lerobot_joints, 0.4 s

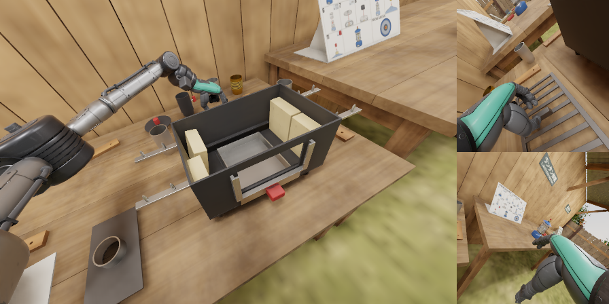R joints 89 132 -44 126 116 -36 5, 479 -442 314, 46 1 -89, 89 0 46, 96, tips 16 -13 123, 24 106 124, 6 106 126, -10 40 66, -21 39 59. L joints 104 46 -73 58 101 -63 -39, 743 287 53, 0 -1 -100, -70 71 -1, 22, tips 15 -30 123, 23 -67 125, 6 -67 124, -10 -40 65, -21 -39 59. Torso joints 49. Base. Head 20 23. Camera 273 32 390, 62 32 -72, 31 -94 -15
{"right_j1.pos": 89.3, "right_j2.pos": 132.4, "right_j3.pos": -43.7, "right_j4.pos": 125.6, "right_j5.pos": 116.3, "right_j6.pos": -35.9, "right_j7.pos": 4.5, "right_grip.pos": 100, "right_thumb_x.pos": 15.6, "right_thumb_y.pos": -12.7, "right_thumb_z.pos": 122.9, "right_index_x.pos": 24.2, "right_index_y.pos": 106.4, "right_index_z.pos": 124.0, "right_middle_x.pos": 6.0, "right_middle_y.pos": 105.8, "right_middle_z.pos": 125.8, "right_ring_x.pos": -9.6, "right_ring_y.pos": 40.2, "right_ring_z.pos": 66.0, "right_little_x.pos": -21.3, "right_little_y.pos": 39.3, "right_little_z.pos": 59.4, "left_j1.pos": 104.0, "left_j2.pos": 45.5, "left_j3.pos": -72.9, "left_j4.pos": 58.2, "left_j5.pos": 101.3, "left_j6.pos": -63.0, "left_j7.pos": -38.9, "left_grip.pos": 22, "left_thumb_x.pos": 15.5, "left_thumb_y.pos": -30.4, "left_thumb_z.pos": 122.9, "left_index_x.pos": 23.1, "left_index_y.pos": -67.0, "left_index_z.pos": 124.6, "left_middle_x.pos": 6.4, "left_middle_y.pos": -66.8, "left_middle_z.pos": 124.3, "left_ring_x.pos": -10.2, "left_ring_y.pos": -40.1, "left_ring_z.pos": 64.7, "left_little_x.pos": -21.2, "left_little_y.pos": -39.2, "left_little_z.pos": 58.8, "t1.pos": 48.7, "forward.pos": 0.0, "left.pos": 0.0, "turn_left.pos": 0.0, "pan.pos": 20.1, "tilt.pos": 23.0}

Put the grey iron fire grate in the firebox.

{"right_j1.pos": 89.3, "right_j2.pos": 132.5, "right_j3.pos": -43.7, "right_j4.pos": 125.6, "right_j5.pos": 116.3, "right_j6.pos": -35.9, "right_j7.pos": 4.5, "right_grip.pos": 100, "right_thumb_x.pos": 15.5, "right_thumb_y.pos": -13.2, "right_thumb_z.pos": 122.3, "right_index_x.pos": 24.3, "right_index_y.pos": 106.0, "right_index_z.pos": 123.8, "right_middle_x.pos": 6.1, "right_middle_y.pos": 106.0, "right_middle_z.pos": 125.8, "right_ring_x.pos": -9.6, "right_ring_y.pos": 40.3, "right_ring_z.pos": 66.1, "right_little_x.pos": -21.3, "right_little_y.pos": 39.5, "right_little_z.pos": 59.4, "left_j1.pos": 101.9, "left_j2.pos": 45.3, "left_j3.pos": -74.7, "left_j4.pos": 57.7, "left_j5.pos": 102.7, "left_j6.pos": -59.5, "left_j7.pos": -40.7, "left_grip.pos": 34, "left_thumb_x.pos": 14.6, "left_thumb_y.pos": -23.1, "left_thumb_z.pos": 124.3, "left_index_x.pos": 23.9, "left_index_y.pos": -70.9, "left_index_z.pos": 125.3, "left_middle_x.pos": 6.4, "left_middle_y.pos": -70.8, "left_middle_z.pos": 125.6, "left_ring_x.pos": -10.3, "left_ring_y.pos": -40.2, "left_ring_z.pos": 65.8, "left_little_x.pos": -21.5, "left_little_y.pos": -39.2, "left_little_z.pos": 59.4, "t1.pos": 49.0, "forward.pos": 0.0, "left.pos": 0.0, "turn_left.pos": 0.0, "pan.pos": 20.0, "tilt.pos": 23.0}
